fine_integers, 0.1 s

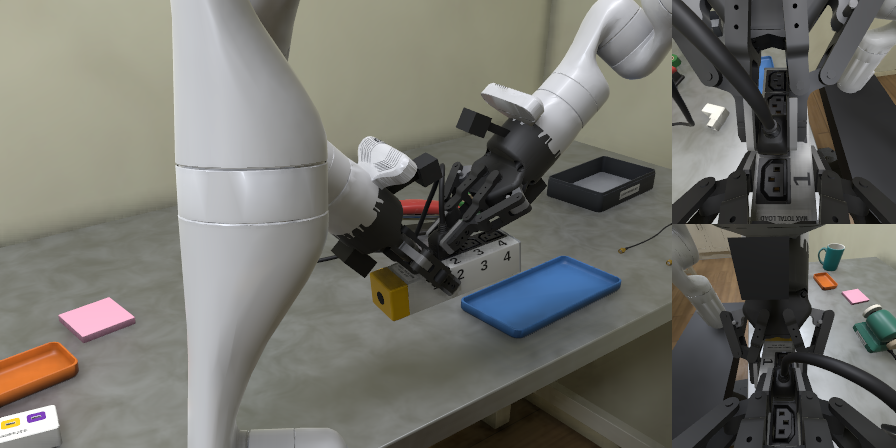R 355 -23 182, 2 75 -66, 100 -3 0, 21. L 348 9 140, -1 -72 -69, -100 3 -1, 50. Camera -302 483 546, 81 -43 -40, -47 -88 0
35516,-2285,18248,-17471,-16927,-7870,2081,34839,906,13994,17099,-17765,7469,4965

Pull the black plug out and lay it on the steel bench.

35535,-2002,19929,-17319,-16823,-8066,4,34806,954,13251,17225,-17795,7260,3988
